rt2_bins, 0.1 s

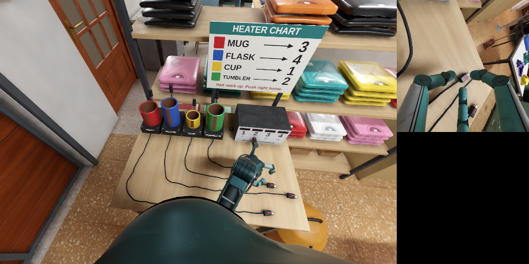R 319 -335 73, -10 -71 -69, -91 -20 35, 34, tips 0 -26 152, 22 13 152, -22 13 152. Base. Camera 103 -12 733, 59 -10 -80, -17 -99 0

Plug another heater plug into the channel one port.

0 124 128 125 128 128 120 197 128 128 128 128 128 128 128 128 128 128 128 128
